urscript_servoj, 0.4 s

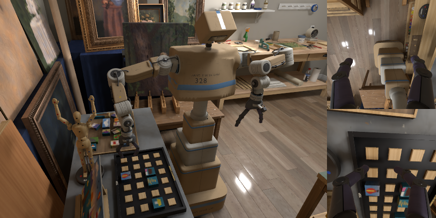R joints 56 81 -81 93 -65 -7 10, 270 -546 817, 1 -1 -100, 0 100 -1, 56, tips 0 -37 146, 0 36 147. L joints 110 7 -101 88 -82 20 -100, 395 104 1023, 0 0 -100, 0 -100 0, 126, tips 0 75 146, 0 -74 147. Torso joints 535. Base. Camera 1184 -593 1648, -83 23 -50, 25 97 2
servoj([0.9805, 1.4147, -1.4084, 1.6268, -1.1317, -0.1214, 0.1819]) # right
rq_move(142) # right
set_thumb([0.000, -0.037, 0.146]) # right
set_index([0.000, 0.036, 0.147]) # right
servoj([1.9258, 0.1290, -1.7603, 1.5391, -1.4369, 0.3420, -1.7406]) # left
rq_move(0) # left
set_thumb([0.000, 0.075, 0.146]) # left
set_index([0.000, -0.074, 0.147]) # left
set_torso([0.535])
set_base([0.000, 0.000, 0.0000])

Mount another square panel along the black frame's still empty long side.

servoj([0.8321, 1.6541, -1.4928, 1.5590, -0.8911, 0.0596, -0.0672]) # right
rq_move(141) # right
set_thumb([0.000, -0.036, 0.146]) # right
servoj([1.9255, 0.1286, -1.7616, 1.5365, -1.4365, 0.3419, -1.7430]) # left
set_base([0.000, 0.000, 0.0001])
